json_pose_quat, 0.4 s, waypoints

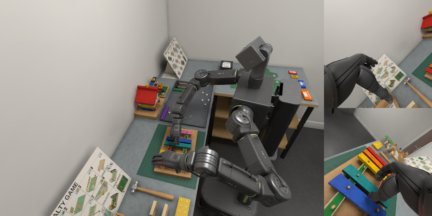R 390 202 882, 2 4 -100, -26 97 3, 38, tips 12 12 105, 19 63 105, 5 63 105, -8 34 56, -17 33 50. L 281 552 1180, 35 0 -94, -94 0 -35, 81, tips 13 10 103, 18 -89 104, 3 -90 105, -11 -90 102, -24 -88 86. Base. Camera 64 919 1845, 38 -65 -66, -89 -45 -7
{"right": {"position": [0.390, 0.202, 0.882], "rotation": [0.014, -0.131, 0.991, 0.018], "gripper": 0.038, "thumb": [0.012, 0.012, 0.105], "index": [0.019, 0.063, 0.105], "middle": [0.005, 0.063, 0.105], "ring": [-0.008, 0.034, 0.056], "little": [-0.017, 0.033, 0.050]}, "left": {"position": [0.281, 0.552, 1.180], "rotation": [0.124, -0.695, 0.698, -0.125], "gripper": 0.081, "thumb": [0.013, 0.010, 0.103], "index": [0.018, -0.089, 0.104], "middle": [0.003, -0.090, 0.105], "ring": [-0.011, -0.090, 0.102], "little": [-0.024, -0.088, 0.086]}, "base": [0.000, 0.000, 0.000]}

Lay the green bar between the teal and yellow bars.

{"right": {"position": [0.424, 0.162, 0.925], "rotation": [0.014, 0.113, 0.993, 0.017], "gripper": 0.029, "thumb": [0.012, 0.016, 0.105], "index": [0.020, 0.063, 0.105], "middle": [0.005, 0.062, 0.105], "ring": [-0.008, 0.034, 0.055], "little": [-0.018, 0.033, 0.050]}, "left": {"position": [0.280, 0.553, 1.179], "rotation": [0.124, -0.695, 0.697, -0.125]}, "base": [0.000, 0.000, 0.001]}
